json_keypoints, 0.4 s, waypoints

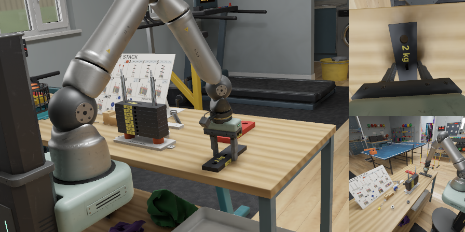R 472 -153 795, 7 0 -100, -6 100 0, 55. Base. Camera -554 -801 1294, 74 61 -28, 61 -79 -9
{"arm": {"points": [463.4, -153.1, 915.2, 474.1, -190.0, 795.5, 469.9, -115.2, 795.5]}, "base": [0.0, 0.0, 0.000]}

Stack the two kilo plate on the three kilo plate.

{"arm": {"points": [463.8, -153.2, 949.4, 474.3, -185.2, 829.8, 470.7, -120.7, 829.7]}}
